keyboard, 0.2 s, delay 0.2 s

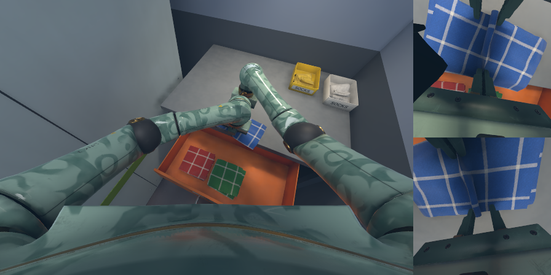R 168 534 454, 1 100 0, -89 1 46, 33. L 127 535 346, 13 96 26, 90 0 -44, 3. Base. Head 0 60. Camera 1357, 0 87 50, 100 0 0

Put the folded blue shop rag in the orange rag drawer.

R> f4 x9 L> x3
